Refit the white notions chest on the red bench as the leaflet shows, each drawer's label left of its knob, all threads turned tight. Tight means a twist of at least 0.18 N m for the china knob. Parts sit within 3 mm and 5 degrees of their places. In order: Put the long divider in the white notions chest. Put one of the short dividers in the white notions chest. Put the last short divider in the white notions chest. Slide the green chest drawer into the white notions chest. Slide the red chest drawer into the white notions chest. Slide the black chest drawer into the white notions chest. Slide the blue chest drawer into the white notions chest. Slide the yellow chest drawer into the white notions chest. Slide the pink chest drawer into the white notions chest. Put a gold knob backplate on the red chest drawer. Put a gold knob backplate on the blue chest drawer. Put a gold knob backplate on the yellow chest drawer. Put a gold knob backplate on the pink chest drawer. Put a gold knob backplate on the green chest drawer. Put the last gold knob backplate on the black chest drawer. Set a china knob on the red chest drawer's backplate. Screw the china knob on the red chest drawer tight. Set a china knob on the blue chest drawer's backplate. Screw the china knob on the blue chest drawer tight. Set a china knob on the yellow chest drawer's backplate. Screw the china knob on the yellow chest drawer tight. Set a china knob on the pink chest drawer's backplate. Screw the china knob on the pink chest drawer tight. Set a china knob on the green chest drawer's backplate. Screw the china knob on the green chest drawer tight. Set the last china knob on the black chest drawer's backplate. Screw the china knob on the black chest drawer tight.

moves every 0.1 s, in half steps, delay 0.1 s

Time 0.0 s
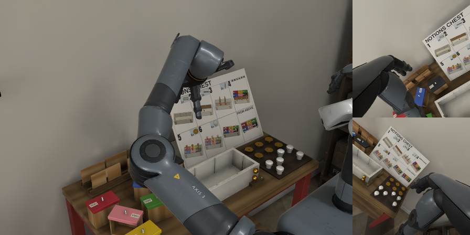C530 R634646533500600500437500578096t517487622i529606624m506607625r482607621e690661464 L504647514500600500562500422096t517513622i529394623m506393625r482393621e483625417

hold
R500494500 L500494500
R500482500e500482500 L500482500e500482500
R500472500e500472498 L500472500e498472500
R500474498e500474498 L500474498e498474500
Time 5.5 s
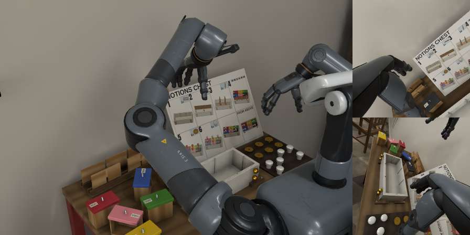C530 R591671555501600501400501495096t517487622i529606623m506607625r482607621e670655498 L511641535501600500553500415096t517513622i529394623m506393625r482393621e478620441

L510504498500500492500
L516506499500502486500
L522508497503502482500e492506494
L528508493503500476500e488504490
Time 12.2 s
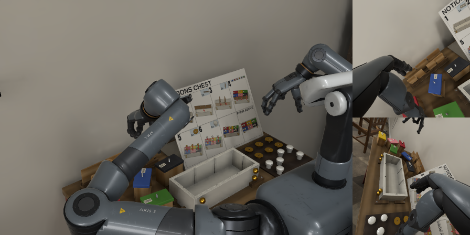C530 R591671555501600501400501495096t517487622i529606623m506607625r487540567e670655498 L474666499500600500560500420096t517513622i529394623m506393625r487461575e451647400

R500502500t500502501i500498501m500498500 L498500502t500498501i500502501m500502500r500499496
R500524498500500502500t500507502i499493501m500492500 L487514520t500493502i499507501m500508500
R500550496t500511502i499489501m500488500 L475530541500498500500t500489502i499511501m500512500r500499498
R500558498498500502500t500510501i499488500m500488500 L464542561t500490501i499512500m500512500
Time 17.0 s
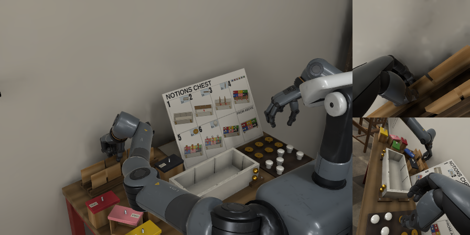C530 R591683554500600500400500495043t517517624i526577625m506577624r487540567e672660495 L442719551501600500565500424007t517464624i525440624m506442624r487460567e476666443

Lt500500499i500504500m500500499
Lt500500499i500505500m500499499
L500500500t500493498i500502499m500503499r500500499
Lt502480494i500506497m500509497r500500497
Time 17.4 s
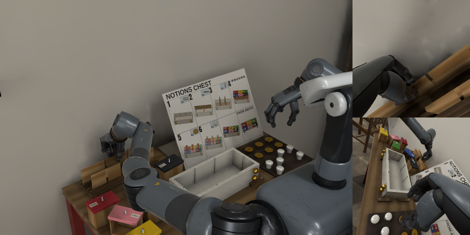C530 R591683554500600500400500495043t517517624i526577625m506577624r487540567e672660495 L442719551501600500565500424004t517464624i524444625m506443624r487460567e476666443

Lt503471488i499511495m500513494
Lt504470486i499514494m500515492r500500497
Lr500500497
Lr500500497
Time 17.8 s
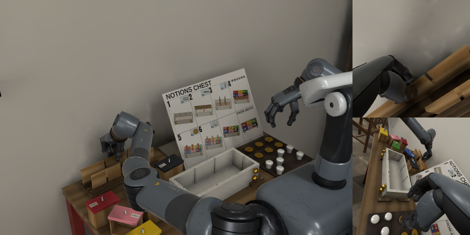C530 R591683554500600500400500495043t517517624i526577625m506577624r487540567e672660495 L442719551501600500565500424000t516460623i524444624m506444625r487460564e476666443

Lr500500497
Lm500516492r500500497
L500488500
L500464498t505472487r500499497
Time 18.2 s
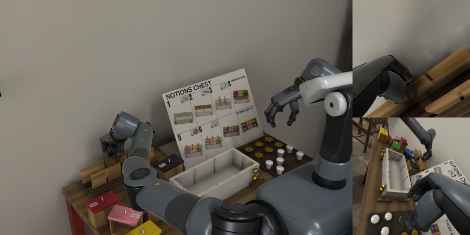C530 R591683554500600500400500495043t517517624i526577625m506577624r487540567e672660495 L442719552501600500565500424000t516460623i524444624m506444625r487460560e476666443

L500440498
L502422500
L504412498r500499499
L508410496
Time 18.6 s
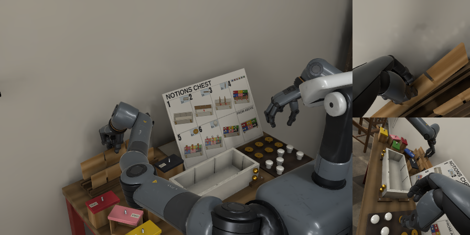C530 R591683554500600500400500495043t517517624i526577625m506577624r487540567e672660495 L442707551501600500565500424000t517460623i524444625m506445625r487459557e474662443

L522426485e479470479
L553456462e458486451
L576484442500502500500e452510440
L584498439e462518445
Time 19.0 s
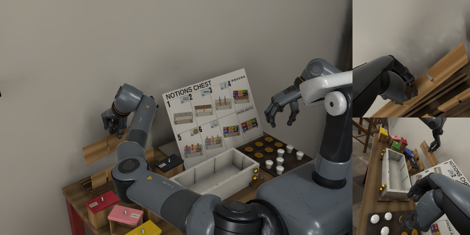C530 R591683554500600500400500495043t517517624i526577625m506577624r487540567e672660495 L448692547500600500565500424000t517460623i524444625m506445625r487458557e468656437

L590500445500502500500e473512459
L595502455498502502500
L601504465498502502500
L605502475
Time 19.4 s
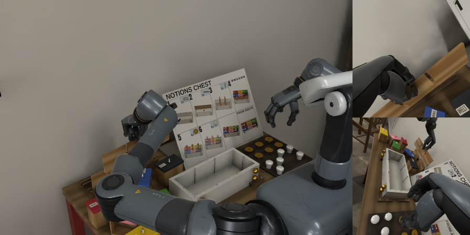C530 R591683554500600500400500495043t517517624i526577625m506577624r487540567e672660495 L467691535499600501563502423000t517460623i524444625m506445625r487458557e461659428

L607502483500502500500
L606502489500504502500e517504527
L604502491e521498533
L606502491500504502500
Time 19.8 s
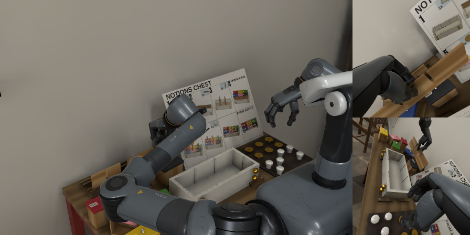C530 R591683554500600500400500495043t517517624i526577625m506577624r487540567e672660495 L490691531497600502562503422000t517460623i524444625m506445625r487458557e464661431

L606500491
L606500491500502502500
L602500493500502502500
L600504493500504502500
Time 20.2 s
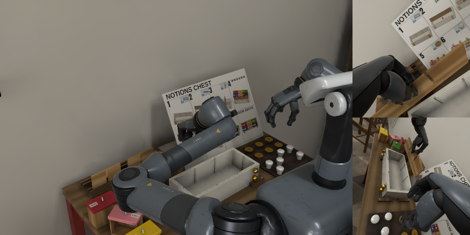C530 R591683554500600500400500495043t517517624i526577625m506577624r487540567e672660495 L513691528495600502561504421000t517460623i524444625m506445625r487458557e471662440

L582512493
L550528496e523506519
L522532497500502500500
L506518498t505472487i499515493m500516491r500499499
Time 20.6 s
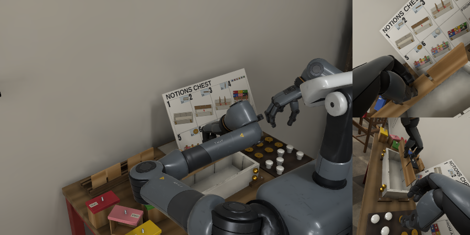C530 R591683554500600500400500495043t517517624i526577625m506577624r487540567e672660495 L530695527494600502559505420000t517460623i524444625m506445625r487458557e479663447

L500504498
L498500500
L500500500
hold
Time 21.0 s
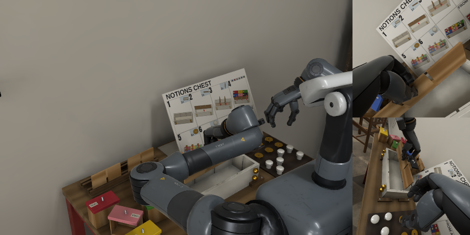C530 R591683554500600500400500495043t517517624i526577625m506577624r487540567e672660495 L531697527494600502558505419000t517460624i524444624m506445624r486457556e479664447

hold
L500498498500504500500
L502498498500508502500
L502500498500508502500
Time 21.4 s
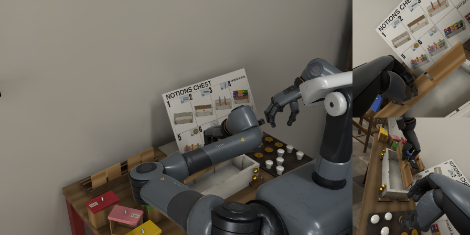C530 R591683554500600500400500495043t517517624i526577625m506577624r487540567e672660495 L531697527494600502557505418000t517460624i524444624m506445624r486457556e479664446

L502500498500508500500
L500500498498506500500
hold
L500498500500500500500
